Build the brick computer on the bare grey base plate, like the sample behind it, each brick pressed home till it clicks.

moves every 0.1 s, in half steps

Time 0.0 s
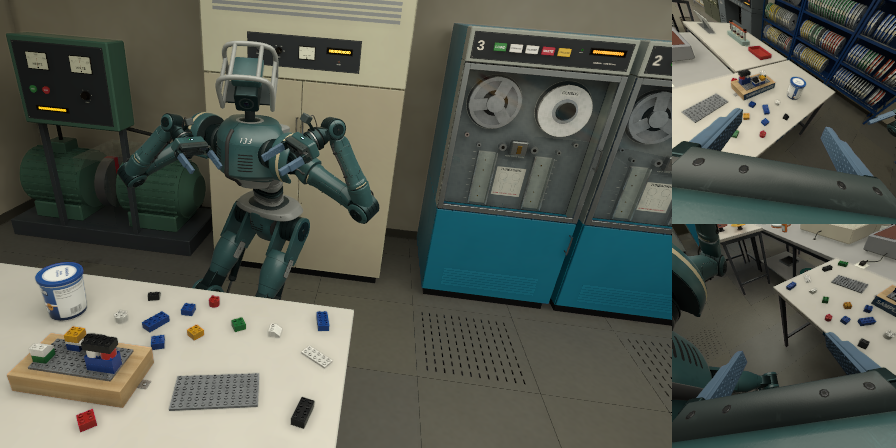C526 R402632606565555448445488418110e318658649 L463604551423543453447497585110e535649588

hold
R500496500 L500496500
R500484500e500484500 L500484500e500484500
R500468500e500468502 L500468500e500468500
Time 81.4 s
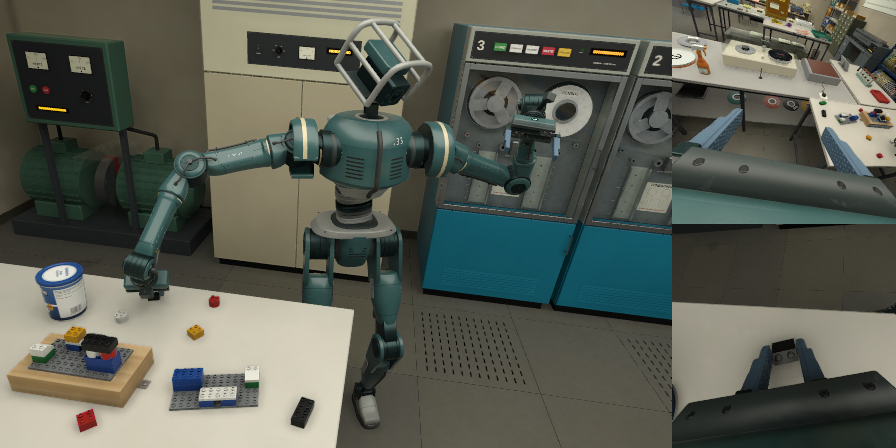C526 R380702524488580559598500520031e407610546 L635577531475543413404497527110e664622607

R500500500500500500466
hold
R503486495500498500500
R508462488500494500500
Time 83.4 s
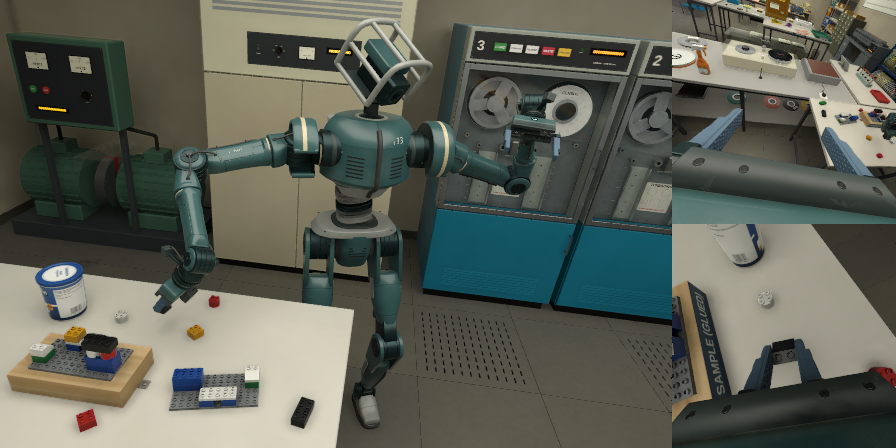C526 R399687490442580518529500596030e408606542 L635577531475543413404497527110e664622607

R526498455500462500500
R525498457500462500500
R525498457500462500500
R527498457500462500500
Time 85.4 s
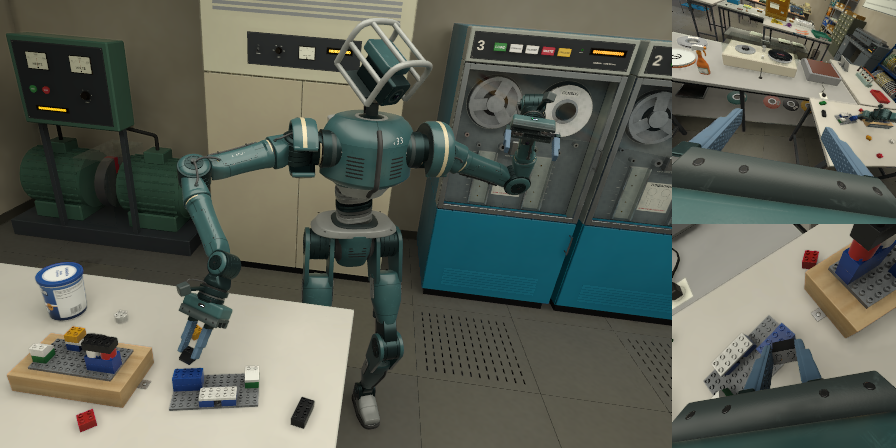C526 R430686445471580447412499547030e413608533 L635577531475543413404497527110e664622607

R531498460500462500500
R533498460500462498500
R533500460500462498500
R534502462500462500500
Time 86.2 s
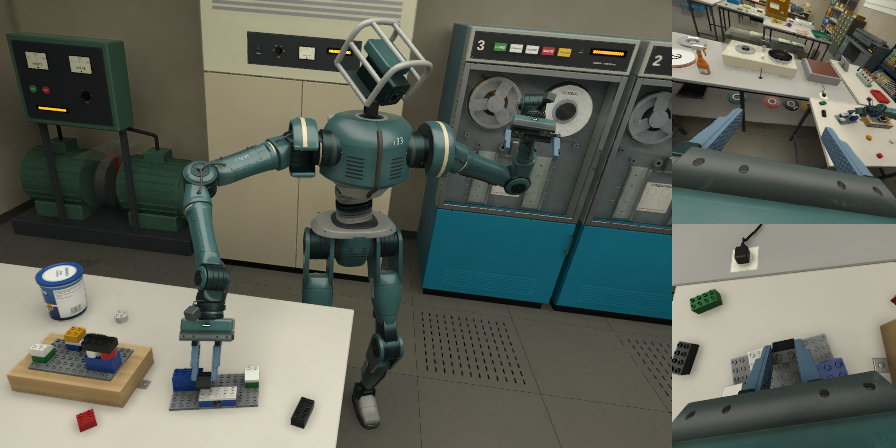C526 R444689428505580440400500491030e419610526 L635577531475543413404497527110e664622607

R510522488498486500500
hold
hold
hold
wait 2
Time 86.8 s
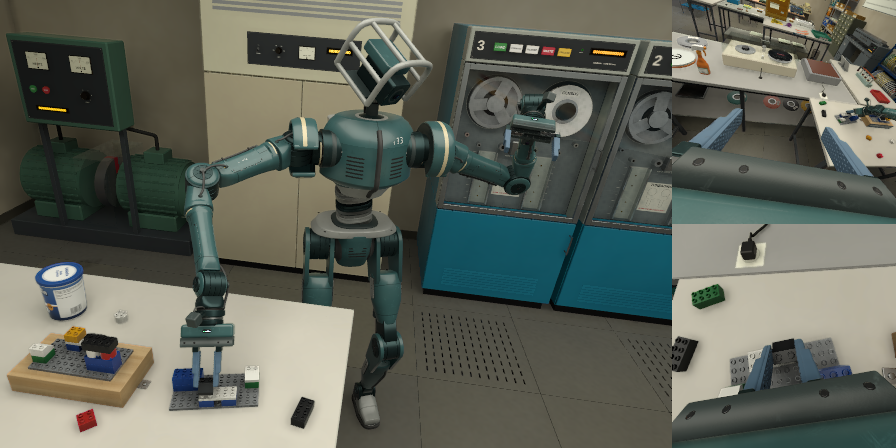C526 R445691428508580440401500488030e421610524 L635577531475543413404497527110e664622607

R498506502502500500500
R499512504
R501516504500498500500
R500514502
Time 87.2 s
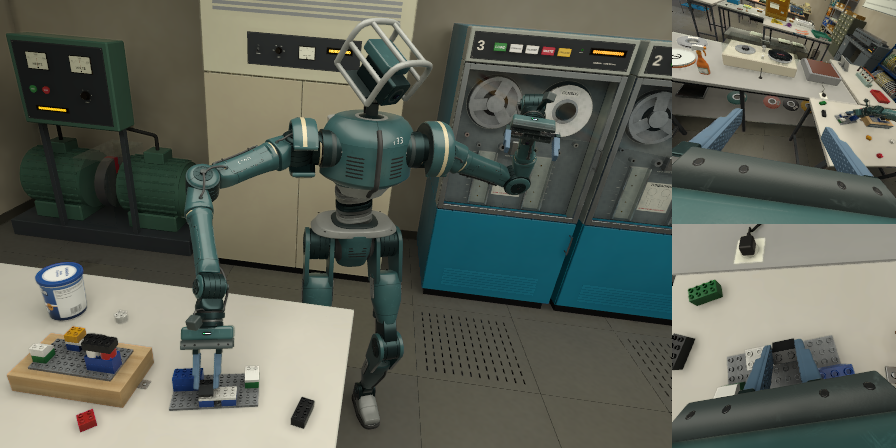C526 R445693428508580440401500487030e421611523 L635577531475543413404497527110e664622607

hold
hold
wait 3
R500514500502500502500
R500524500504500501500
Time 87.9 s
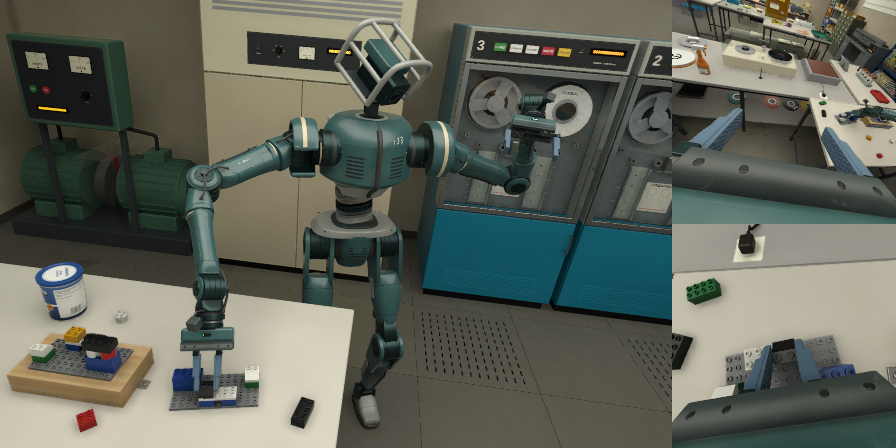C526 R445694428508580440401500487030e422612523 L635577531474543413404497527110e664622607

R500528500
R500528500
R500518500
R500508502500500500500
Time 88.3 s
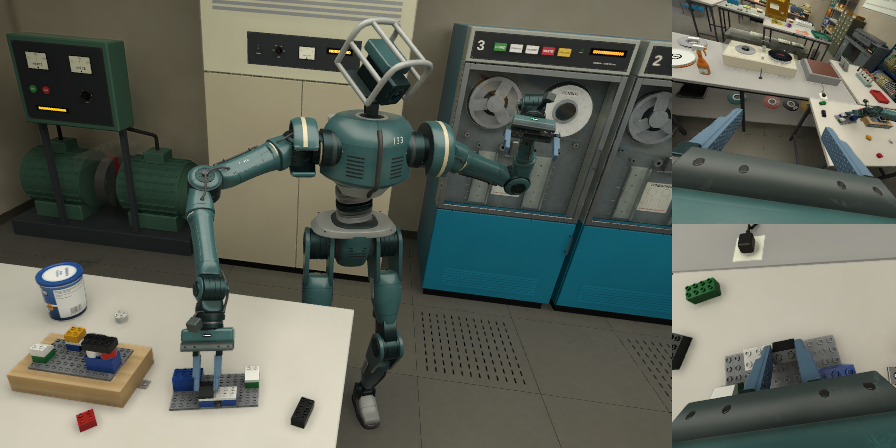C526 R445694428508580441401500487030e422612523 L635577531474543413404497527110e664622607

R500504502
R500504500
hold
hold
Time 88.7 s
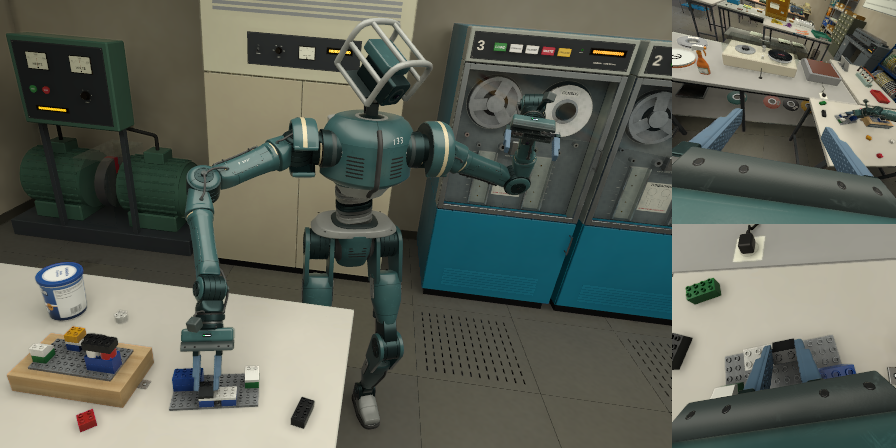C526 R445694428508580440401500487030e422612523 L635577531475543413404497527110e664622607

R500504500502500500510
R500504500502500500506
R500504500
hold
R500496502
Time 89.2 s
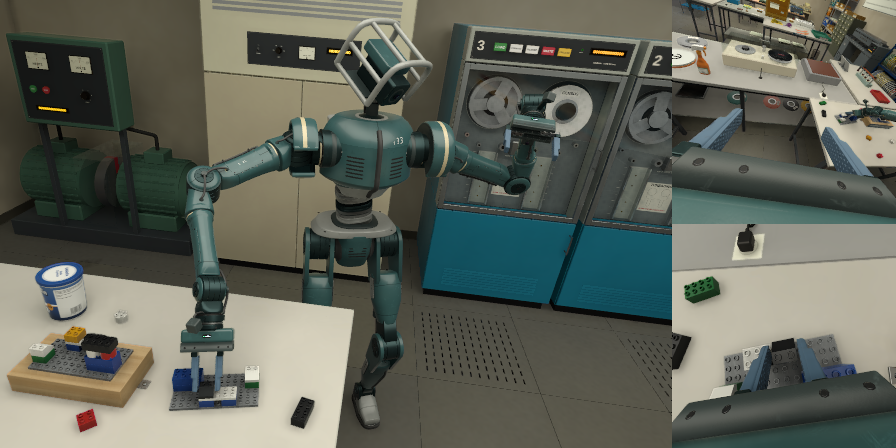C526 R445695428508580441401500487036e422612523 L635577531475543413404497527110e664622607

R496470511500504500500
R490444524500510500500
R481448552502522500500
R473466576504532499500
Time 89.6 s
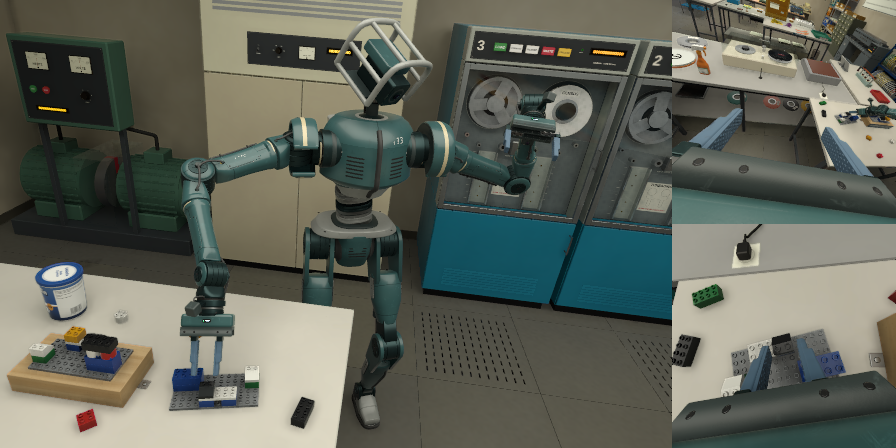C526 R443686434503581441400500495036e416608529 L635577531475543413404497527110e664622607

R467484589504538499500
R466494593504540499500
R466500595504540499500
R466504595504538499500
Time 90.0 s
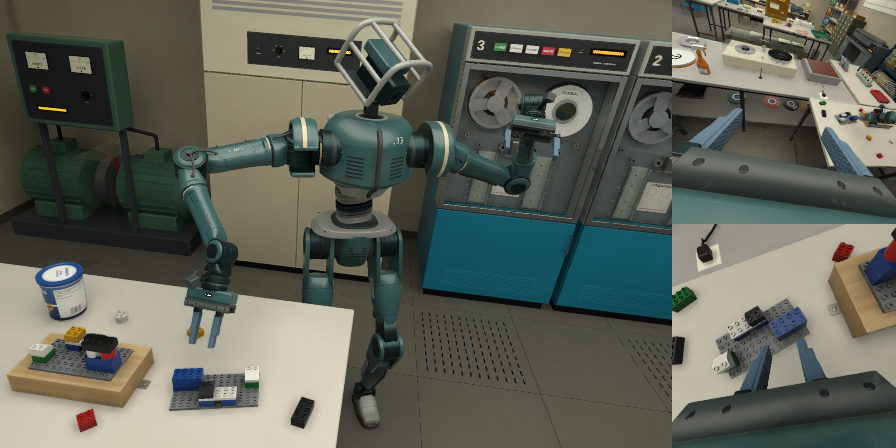C526 R436684454487582445403500523036e408605542 L635577531474543413404497527110e664622607

R468506595504538499500
R468510595506538497500
R468516595506538497500
R469520591504538497500
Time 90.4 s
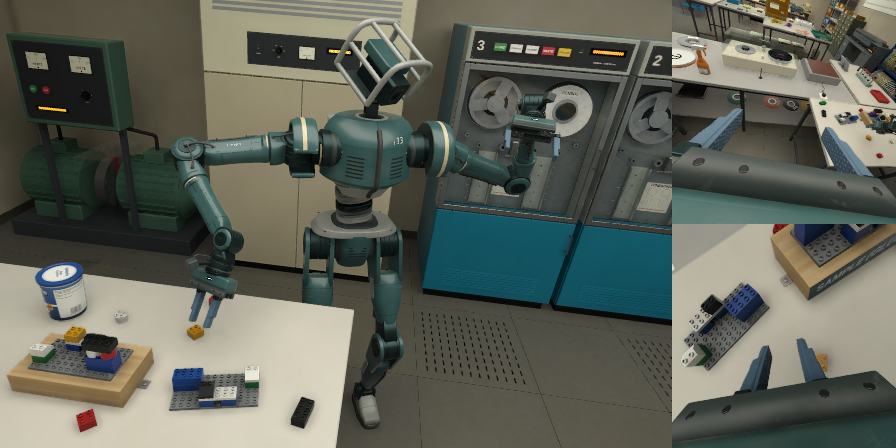C526 R428686474473584453413500549036e404602553 L635577531474543413404497527110e664622607

R475530576502532500500
R482536556502522500500
R491526528502512500500
hold
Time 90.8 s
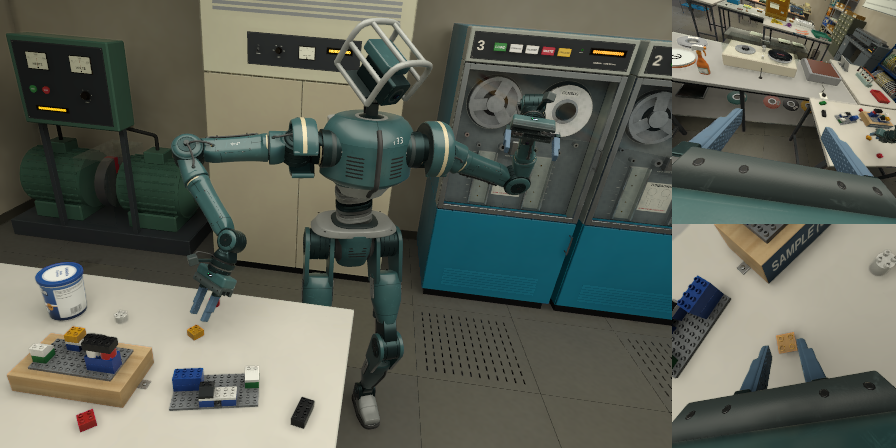C526 R424691486466585459423500564036e403601556 L635577531475543413404497527110e664622607

R500502500
hold
hold
R493530493500502500516
R487556486500504500500
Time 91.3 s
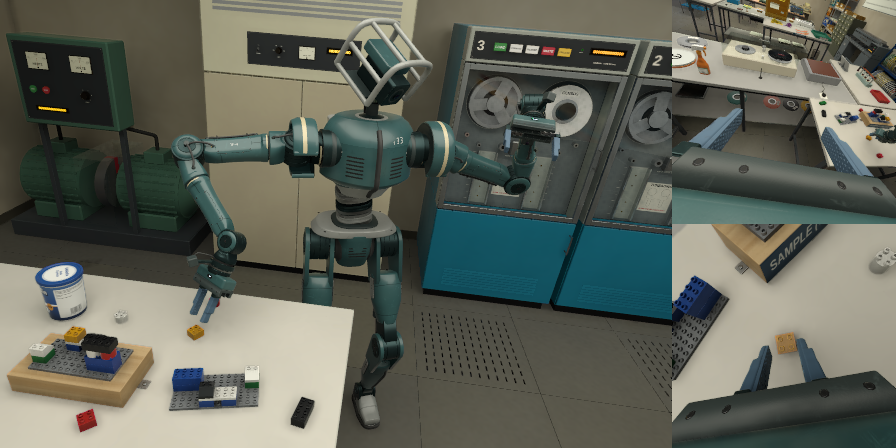C526 R424692486466585459423500564036e403602554 L635577531475543413404497527110e664622607

R487556486
R490536490
R495516495
hold
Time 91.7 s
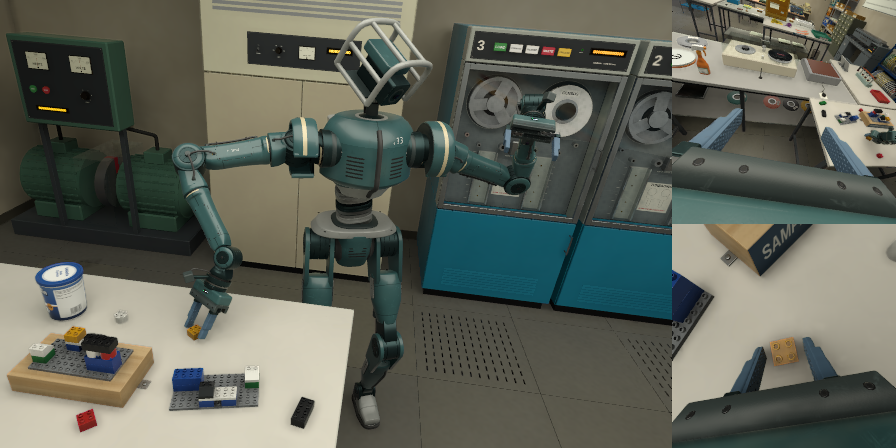C526 R422702483465585460424500565052e405606549 L635577531475543413404497527110e664622607

R500500500
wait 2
R500500500500500500460
R500500500500500500460
R500500500500500500460
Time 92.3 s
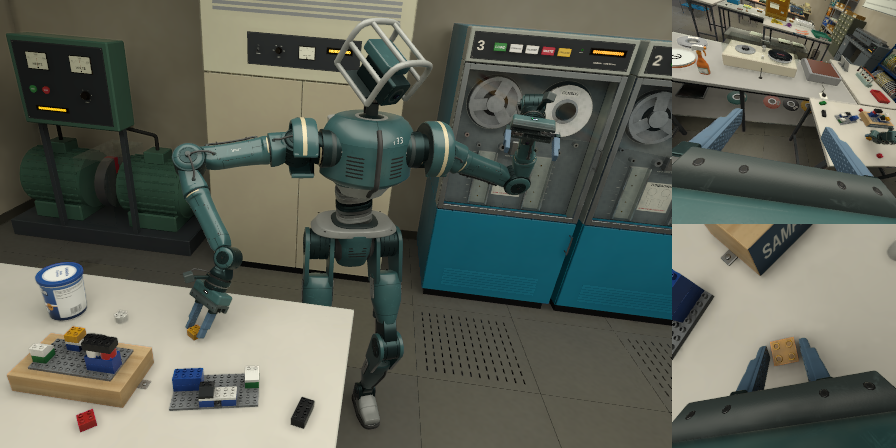C526 R422703483465585460424500565037e405606549 L635577531475543413404497527110e664622607

R500500500500500500460
R500500500500500500467
hold
R503484495500498500500
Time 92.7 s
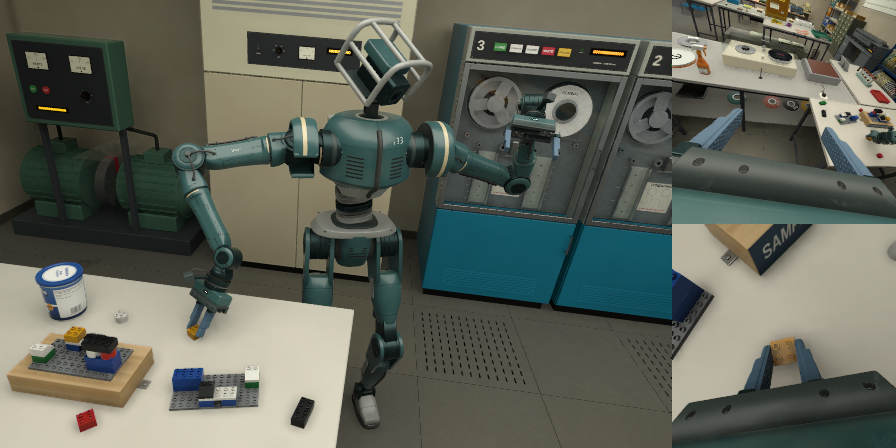C526 R422702483465585460424500565030e405606549 L635577531475543413404497527110e664622607

R508454488500496500500
R519438470500486500500
R533440445500474500500
R546454425500466500500
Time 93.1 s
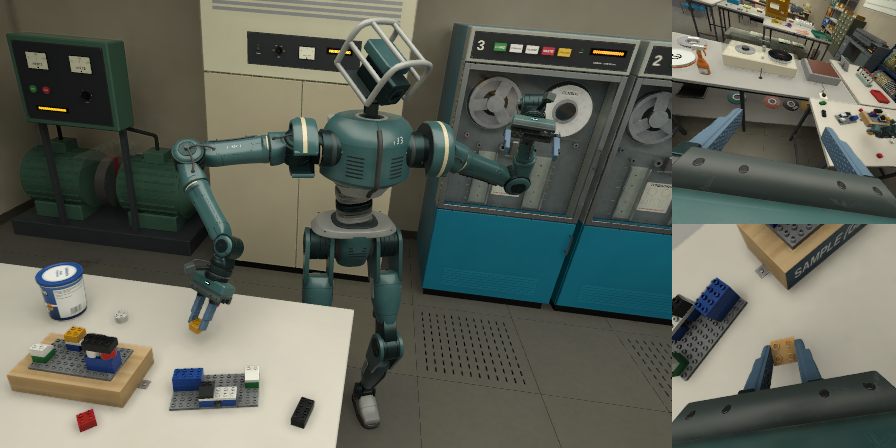C526 R427690475471585455416500554030e404603551 L635577531475543413404497527110e664622607

R552470416500464500500e513506459
R554482415500464500500e520506450
R556486413500462500500e525508445
R556492415500462500500e529512444
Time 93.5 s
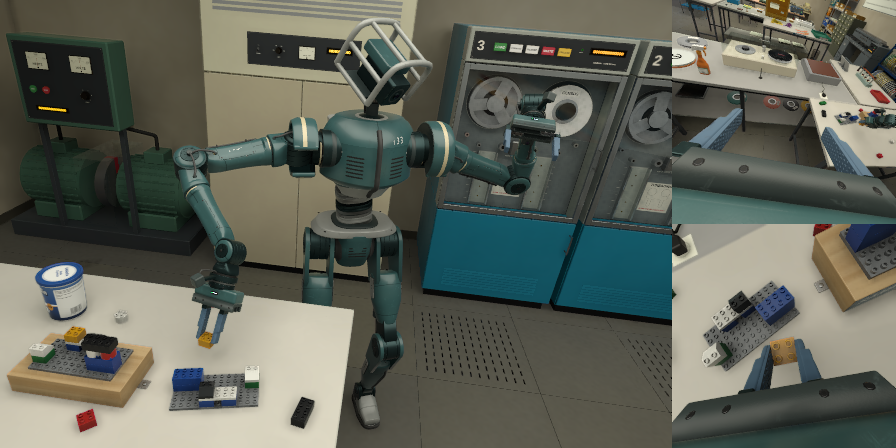C526 R439687457484585450404500530030e408605541 L635577531475543413404497527110e664622607

R557494411498462500500e532510441
R558494413498462500500
R556492415500464500500
R553498422500466500500
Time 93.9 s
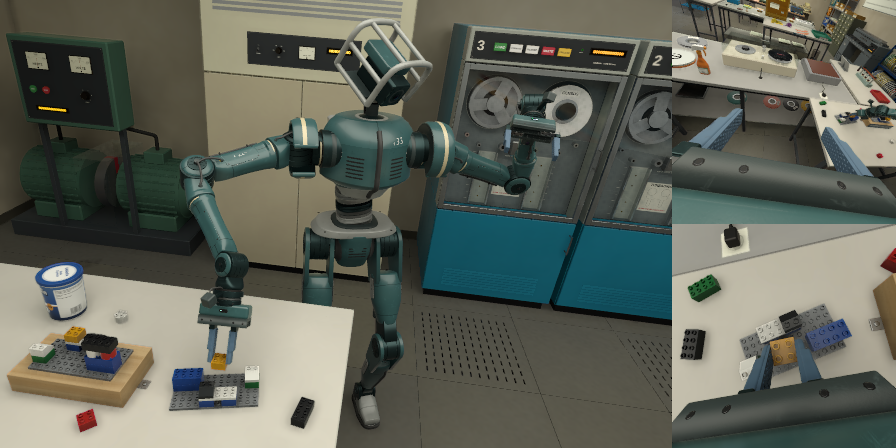C526 R451685438498585447400500503030e416607528 L635577531475543413404497527110e664622607

R546506429498468500500
R532516450498476500500
R518526474500486500500
R506524491500494500500
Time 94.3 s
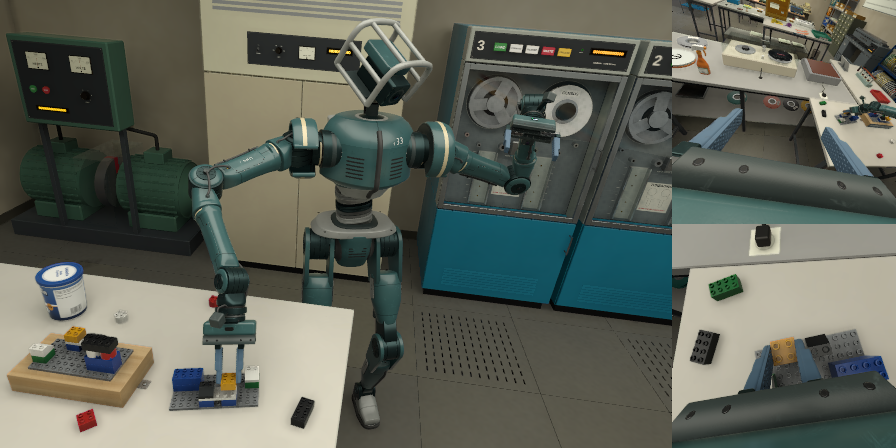C526 R457689429506585447401500488030e424610520 L635577531475543413404497527110e664622607

hold
hold
hold
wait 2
R498510502
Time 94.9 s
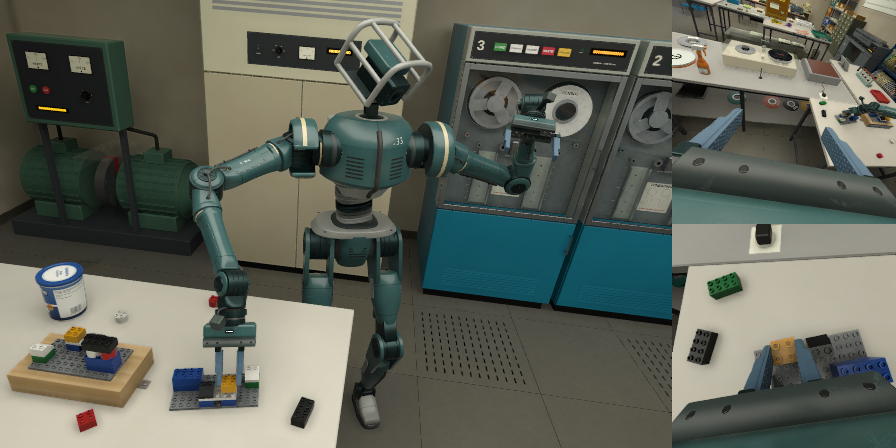C526 R457690429507585447401500487030e425611520 L635577531475543413404497527110e664622607

R496520503500498500500
R498522502
R500514502
R500506500
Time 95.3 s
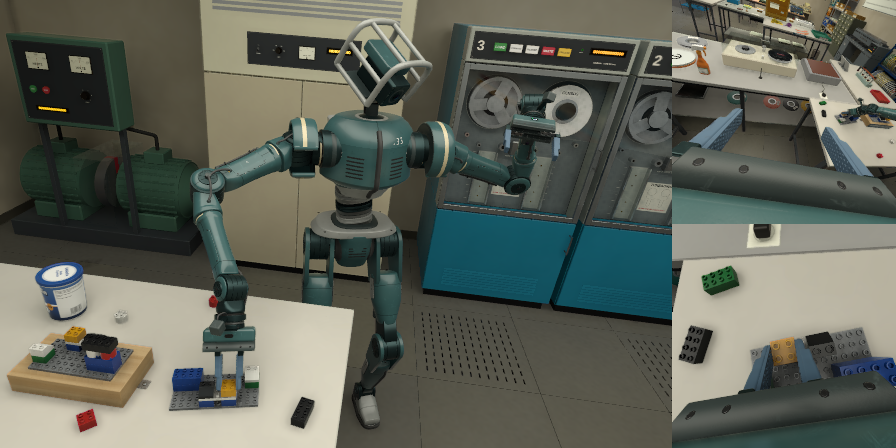C526 R457694430507585447401500487030e425612520 L635577531475543413404497527110e664622607

hold
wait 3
R500514500
R500524500502500502500
R500528500504500501500
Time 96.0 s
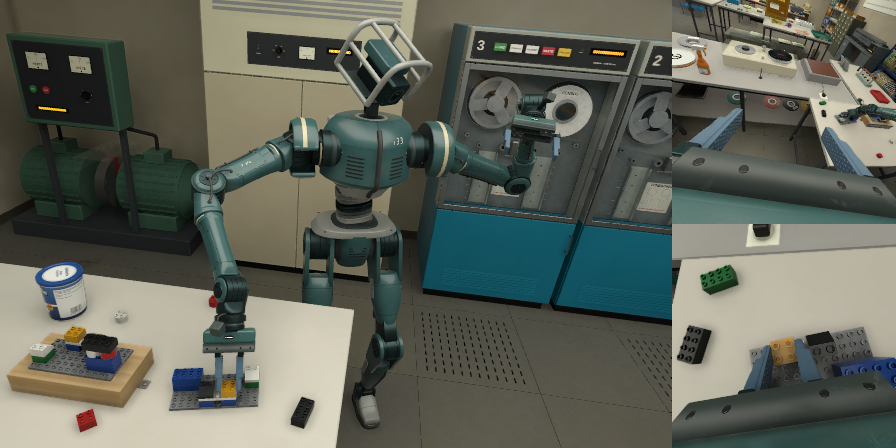C526 R457695429507585447401500487030e426613519 L635577531474543413404497527110e664622607

R500528500
R498518500502500502500e505498495
R498508500
R500506500500500500500
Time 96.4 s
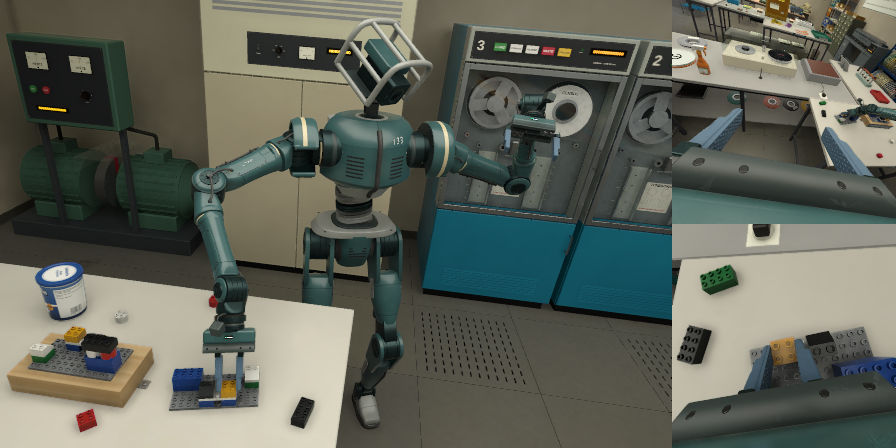C526 R457695429507585447401500487030e426612519 L635577531475543413404497527110e664622607

hold
R500504500
hold
R500504500502500500510
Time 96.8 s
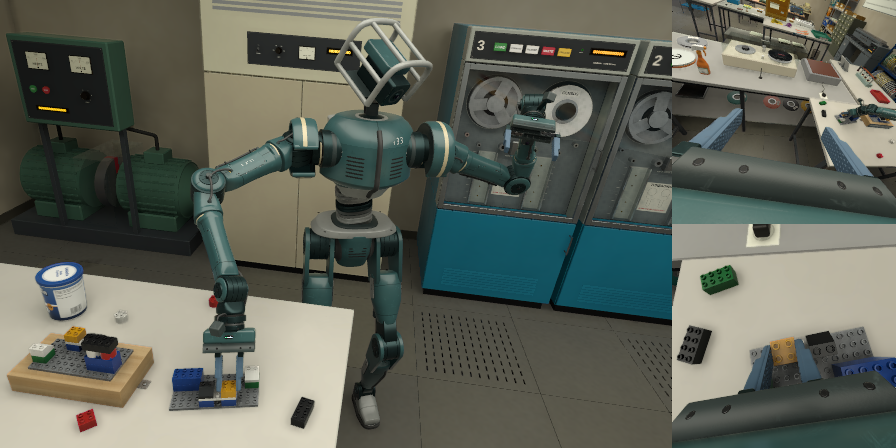C526 R457695430507584447401500487030e425612519 L635577531475543413404497527110e664622607

R500504500502500500506
hold
hold
R500498502
R498476511500502500500
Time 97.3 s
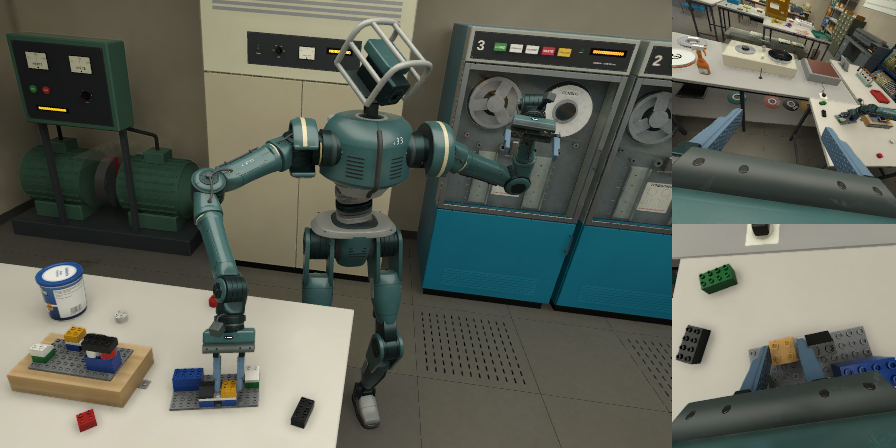C526 R457695430507585448401500487036e426612519 L635577531475543413404497527110e664622607

R492454524500508500500
R485452543500520500500
R480464560500530500500
R478480569500536500500
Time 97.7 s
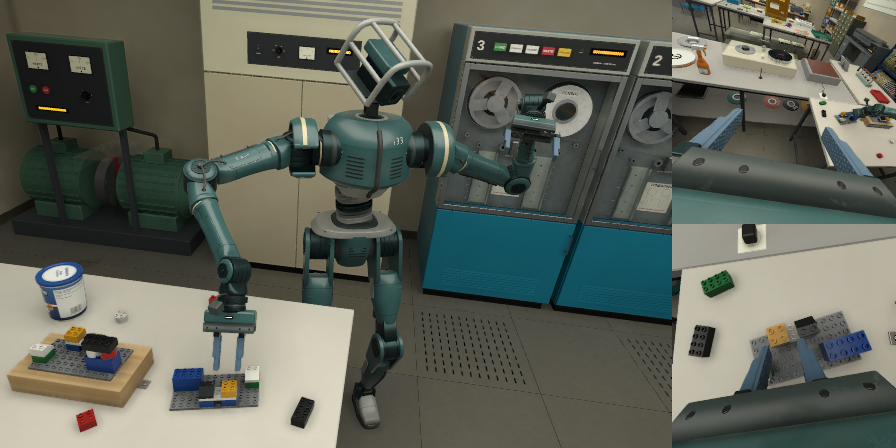C526 R454686438500585447400500500036e418608526 L635577531475543413404497527110e664622607

R476490573500536500500
R477496575500536500500
R477498575500536500500
R477500575500536500500
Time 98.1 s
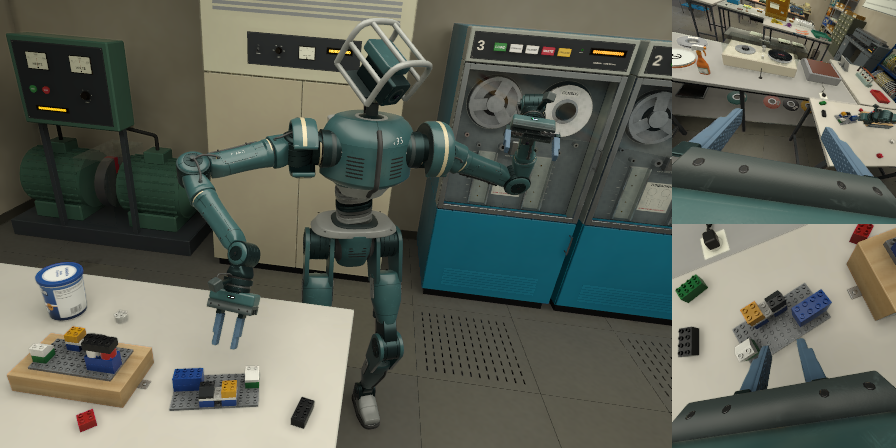C526 R449684454486585449404500526036e412606535 L635577531474543413404497527110e664622607

R475502576500538500500
R477500575500538500500
R477502577502536500500
R477502577502536500500
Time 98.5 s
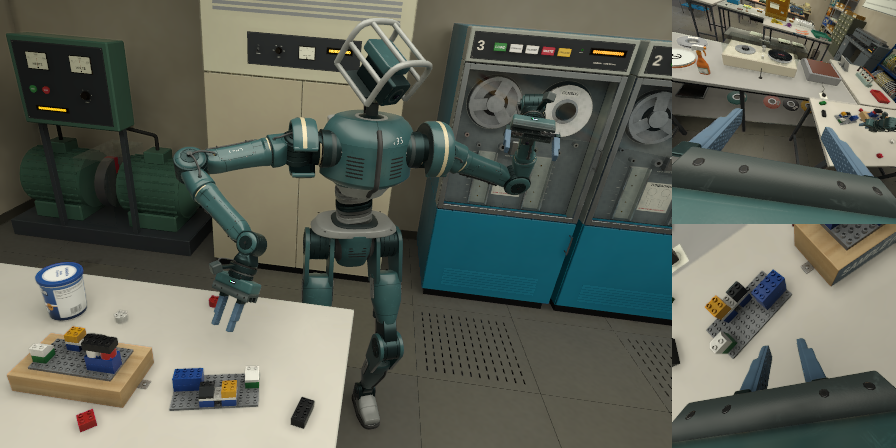C526 R444684470472585454414500551036e408606542 L635577531475543413404497527110e664622607

R475502578500536500500
R477502577500536500500
R479504577502536500500
R477506577502536500500
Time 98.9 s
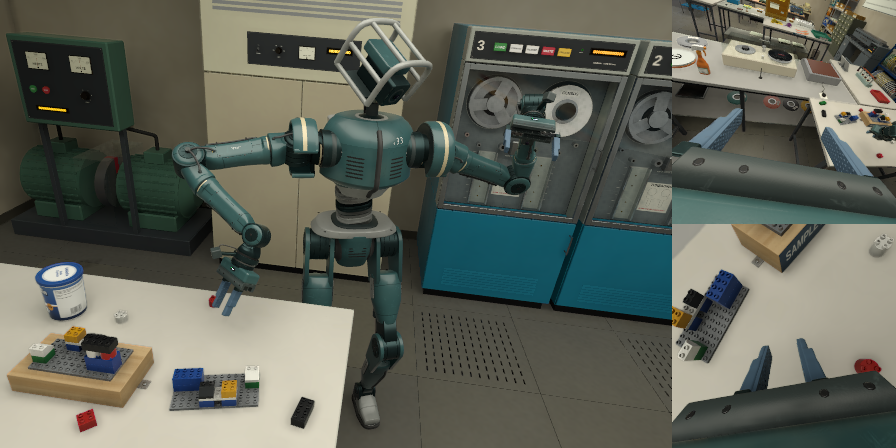C526 R439685487462585463431500572036e406604548 L635577531475543413404497527110e664622607

R477508579500536500500
R477508579500536500500
R477508577500536500500
R479512577500536500500
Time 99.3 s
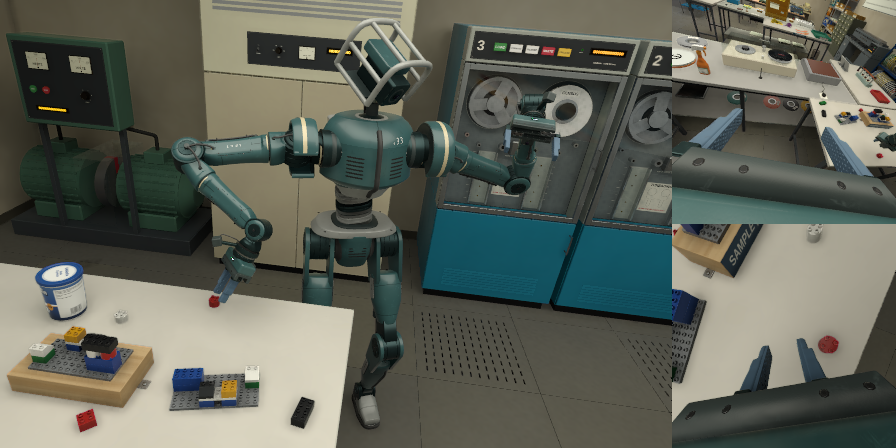C526 R434686504453585475453500588036e404602553 L635577531474543413404497527110e664622607

R481518576500536500500
R483524564502530500500
R486530549502522500500
R493520528500512500500
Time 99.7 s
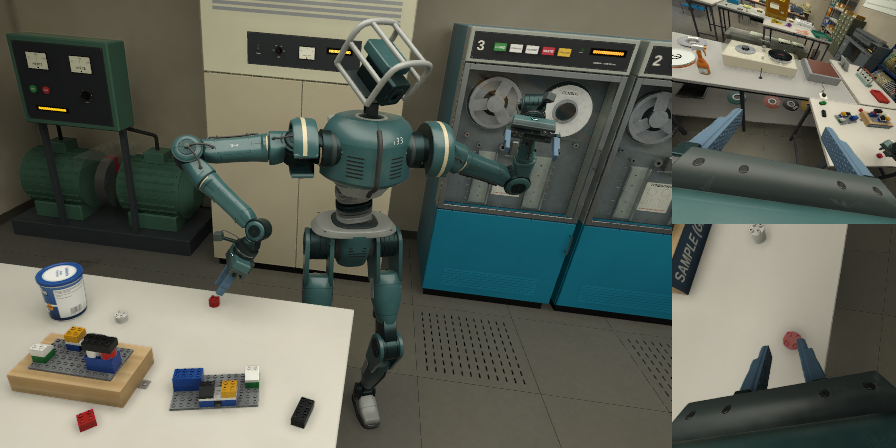C526 R430690517449585485471500596036e403602556 L635577531474543413404497527110e664622607

R498508511
hold
hold
hold
hold
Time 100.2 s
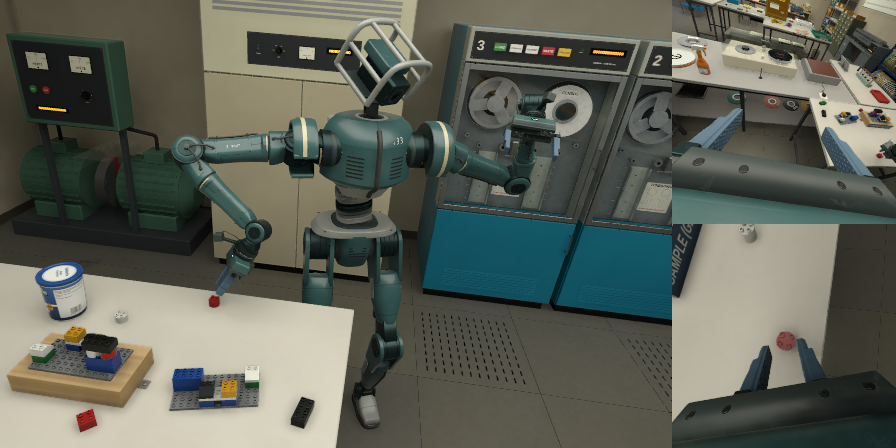C526 R429692519449585486475500597036e403602556 L635577531475543413404497527110e664622607

R487528496500494500516
R475552494500490500500
R475554496
R485536497
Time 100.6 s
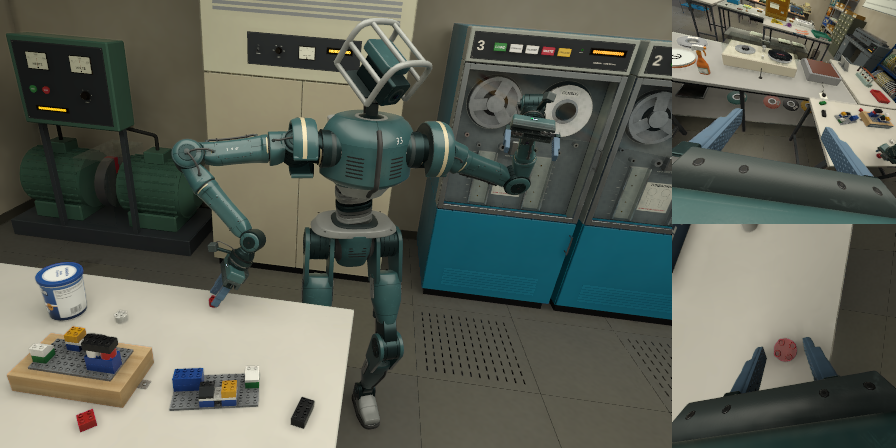C526 R426700518449585484471500596052e404604554 L635577531475543413404497527110e664622607

R494518499
R498504498
hold
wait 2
R500500500500500500460
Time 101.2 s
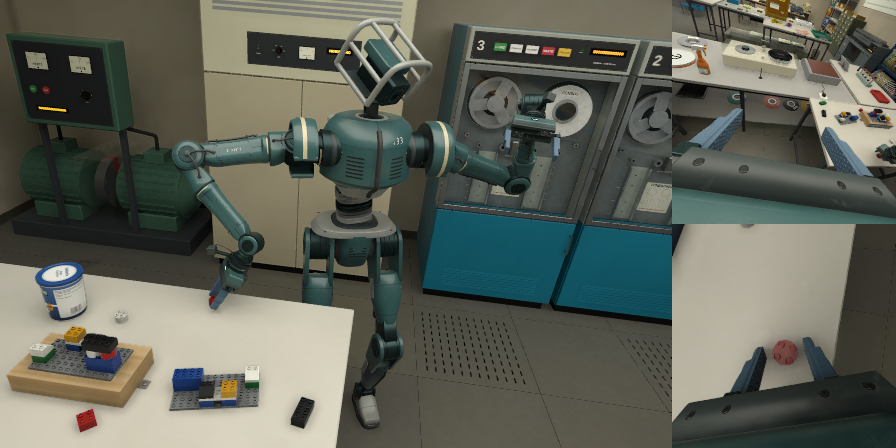C526 R425702518449585484471500596052e404605553 L635577531475543413404497527110e664622607

R500500500500500500460
R500500500500500500460
R500500500500500500461
hold
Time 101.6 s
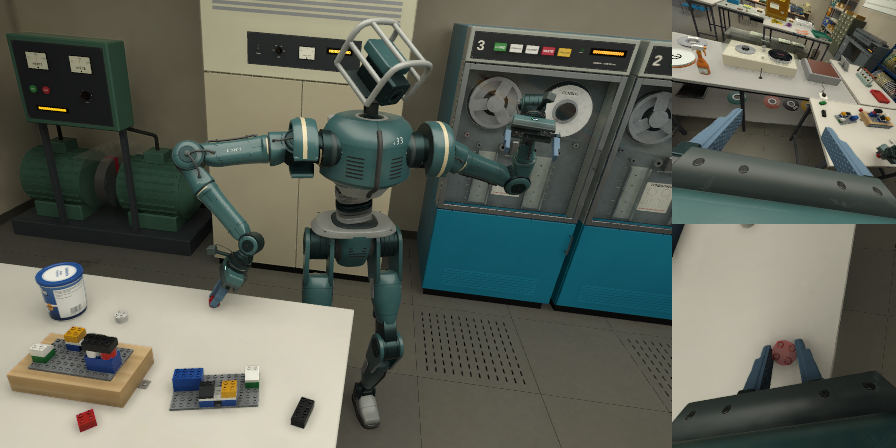C526 R425702518449585484471500596030e404605553 L635577531475543413404497527110e664622607

hold
R497484496500498500500
R490458490500494500500
R484442478500484500500
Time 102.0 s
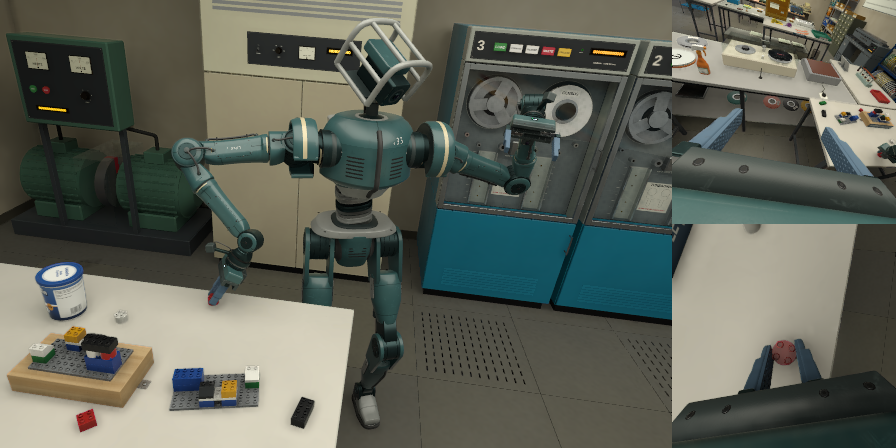C526 R424700517450585484469500595030e403602556 L635577531475543413404497527110e664622607

R478446469500472500500
R473456460500464500500
R472464454500462500500
R471468450500462500500
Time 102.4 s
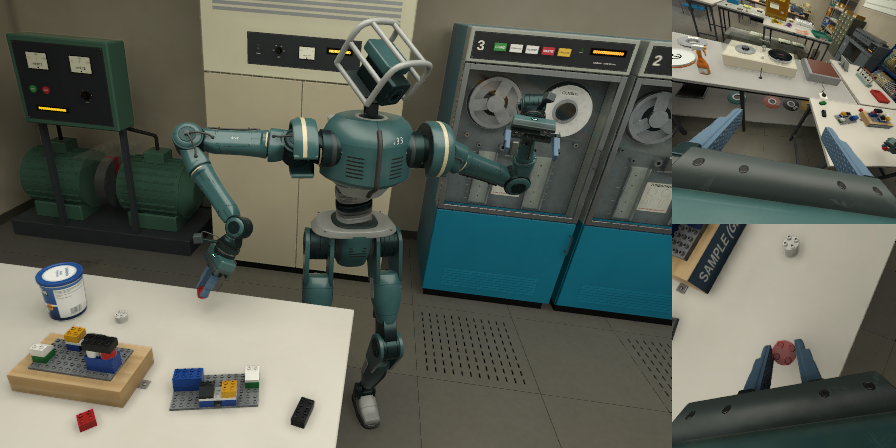C526 R419688509455585472447500585030e401594566 L635577531475543413404497527110e664622607

R472472448500462500500
R474476444500460500500
R476480445500462500500
R478482443500462500500
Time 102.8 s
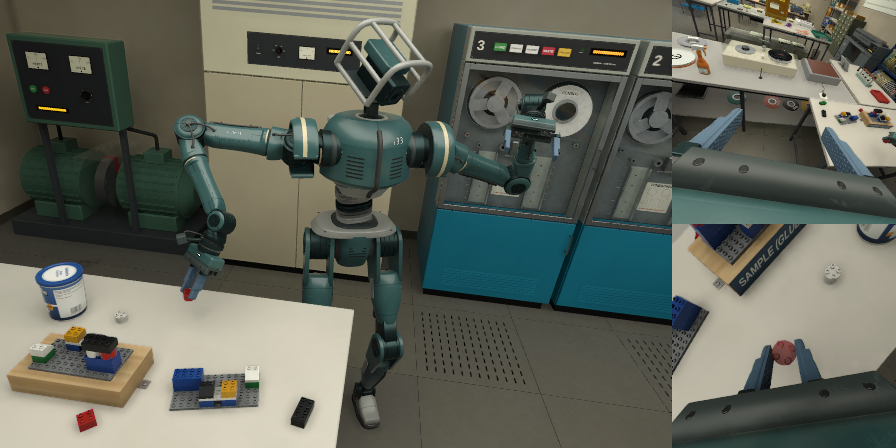C526 R414684499464585462428500569030e401591570 L635577531475543413404497527110e664622607

R481484440498462500500
R485488440498462500500
R491490437500460500500
R495492436500460502500
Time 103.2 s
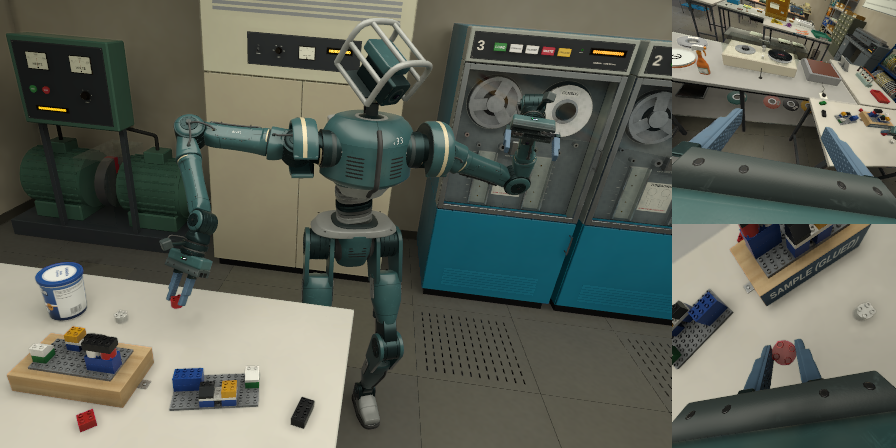C526 R410681486476585453411500546030e401591569 L635577531474543413404497527110e664622607

R499494435500462502500
R503496437500462500500
R507498436500460500500
R511500437498462500500
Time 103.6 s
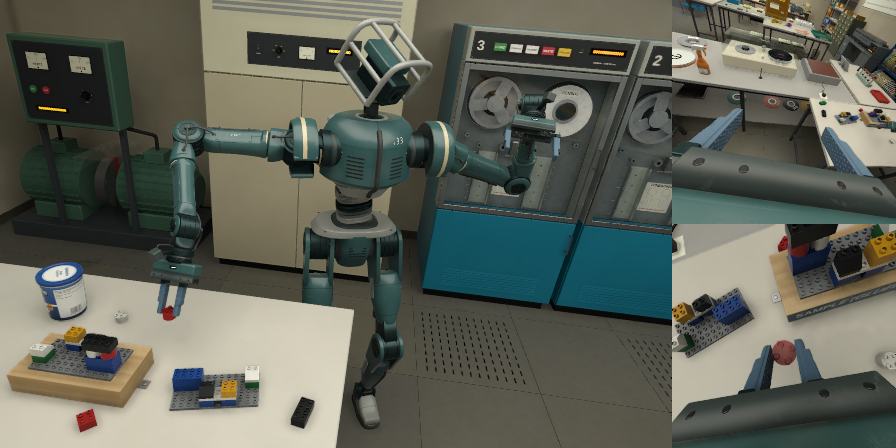C526 R410679472490585448402500519030e402594563 L635577531475543413404497527110e664622607

R515500436498462500500
R520502440500460500500
R524502441500460502500
R528502442500462502500
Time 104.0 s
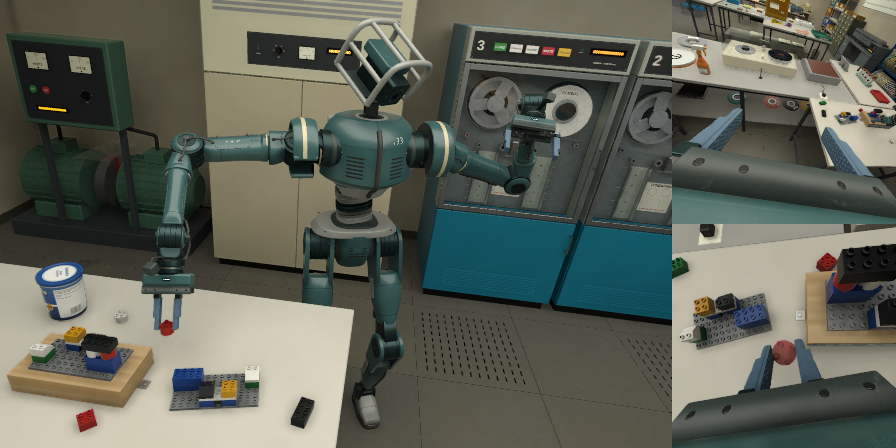C526 R415680457507585447401501488030e403601554 L635577531475543413404497527110e664622607

R531504444500462500500
R533508445500460500500
R536510449500460500500e526528443
R538514451498460502500
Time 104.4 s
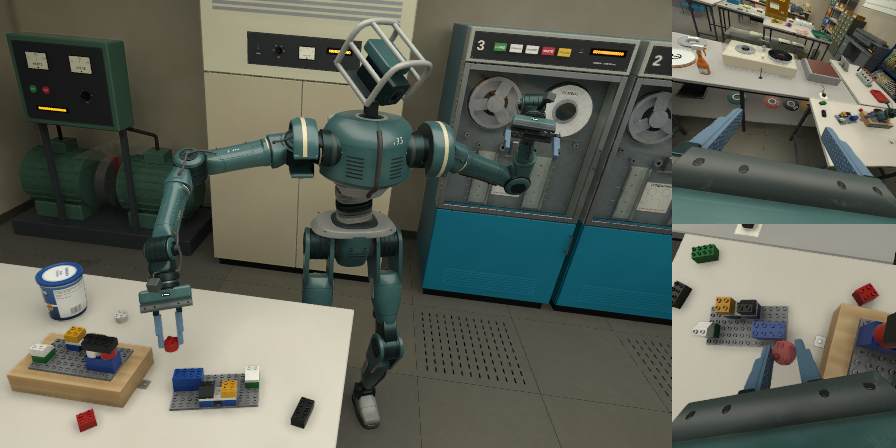C526 R422682446522585452408501460030e408608543 L635577531475543413404497527110e664622607

R537520455498462502500
R531528466500470500500
R519530478500480500500
R508524490500490502500
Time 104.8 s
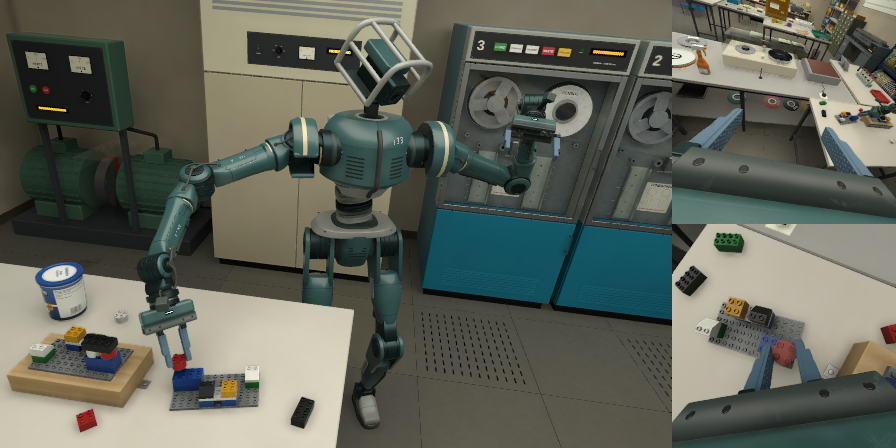C526 R428686438532585457419501441030e415615532 L635577531475543413404497527110e664622607

R504512497500496502500
hold
hold
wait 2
R498508500
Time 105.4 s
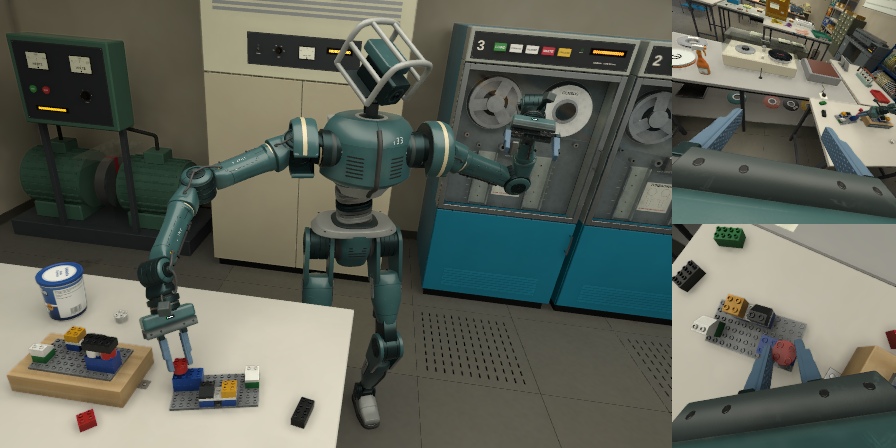C526 R429688438532585458421500439030e416615531 L635577531475543413404497527110e664622607

R498514500
R500516500
R500512500
hold
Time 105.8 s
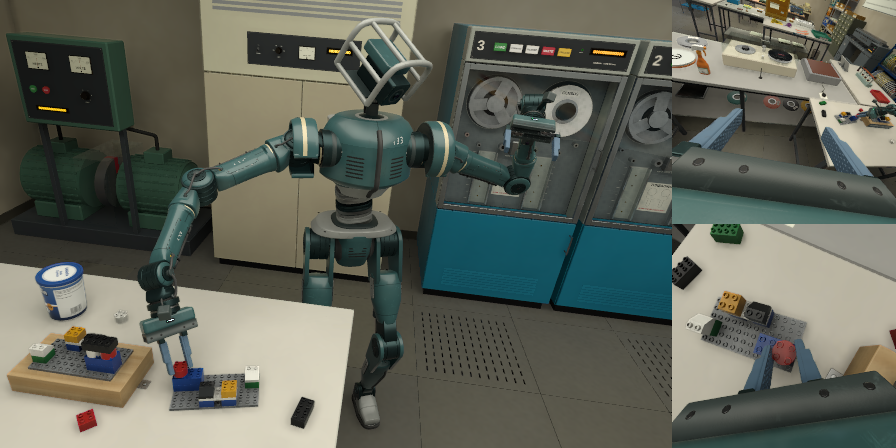C526 R429690438532585458420500439030e417617531 L635577531474543413404497527110e664622607

hold
R500506500
hold
R500506500500500500500
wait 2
R500516500502500502500
R500526500
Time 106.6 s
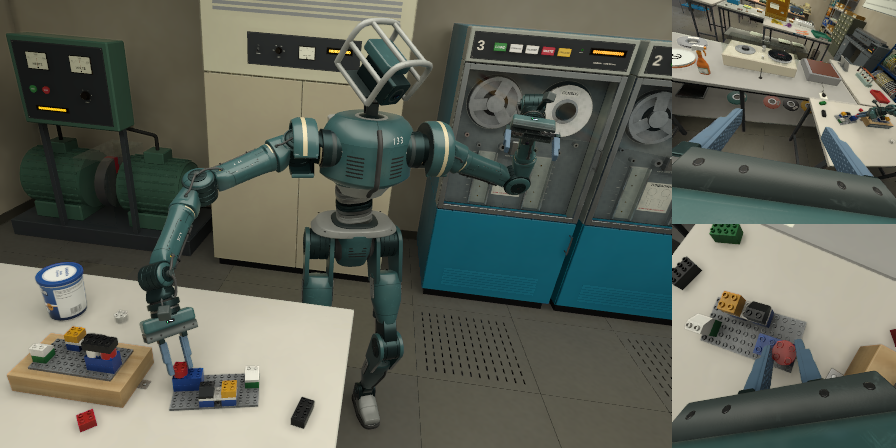C526 R429691438532585458420500440030e417617531 L635577531474543413404497527110e664622607

R500530500502500502500
R500530500
R500520500
R500510500500500502500
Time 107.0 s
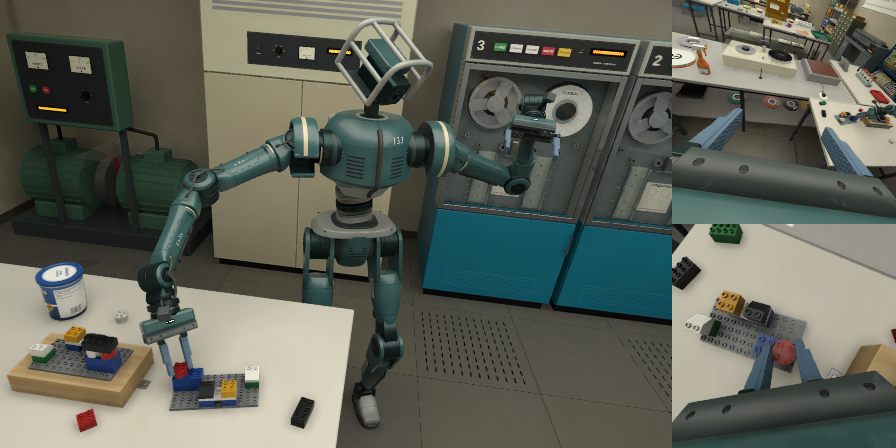C526 R429691438532585458420501440030e418618530 L635577532474543413404497527110e664622607

R500508500
R500506500
hold
hold
R500506500500500500522
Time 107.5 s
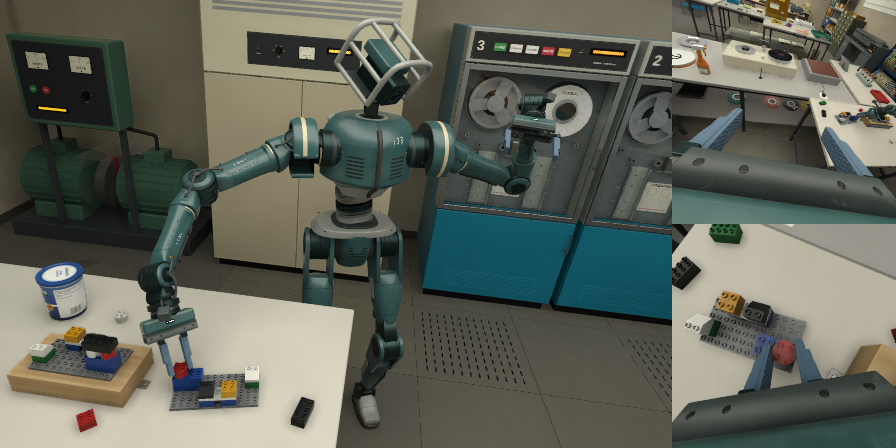C526 R429691438532585458420500440030e417617531 L635577531475543413404497527110e664622607

hold
hold
hold
hold
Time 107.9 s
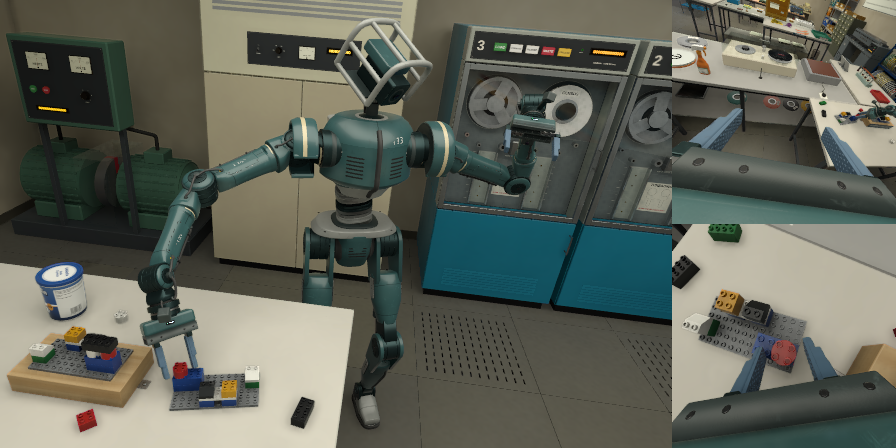C526 R429692438532585458420501440052e417618531 L635577531475543413404497527110e664622607

hold
R496486503500502500500
R491460508500506500500
R484448513500514500500
